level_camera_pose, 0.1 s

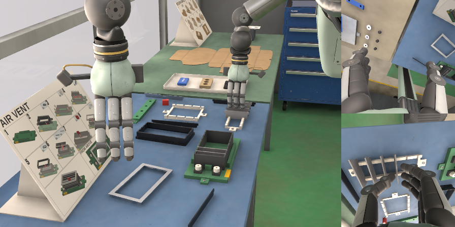R 235 610 1560, -4 99 -15, -27 -15 -95, 12, tips 0 -16 145, 23 14 147, 0 14 147, -23 14 147. L -106 354 757, 0 100 -1, -6 1 100, 126, tips 0 76 145, 23 -74 147, 0 -74 147, -23 -74 147. Base. Camera 679, -1 38 92, 100 2 0
R559652640496599485473485405012t500500500i500500500m500500500r500500500 L473588439500600499494501600126t500500500i500500500m500500500r500500500 B500500500

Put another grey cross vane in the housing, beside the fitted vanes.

R558655640
